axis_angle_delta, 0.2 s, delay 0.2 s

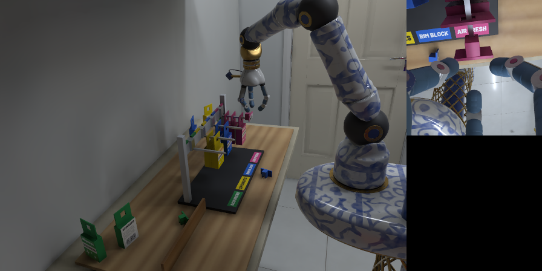R 427 -205 240, -2 -3 -100, -60 -80 4, 37, tips 0 -26 147, 23 13 146, -23 13 147. Base. Camera 147 926 673, 36 -83 -42, -93 -37 -7

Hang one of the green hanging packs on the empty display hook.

position: -1.9 0.0 1.9; rotation: 0.41 0.89 -0.19 0.2; gripper: 3.7; thumb: 0.0 0.0 -0.1; index: 0.0 0.0 0.1; middle: 0.1 0.0 -0.1
base: 0.0 0.0 0.0
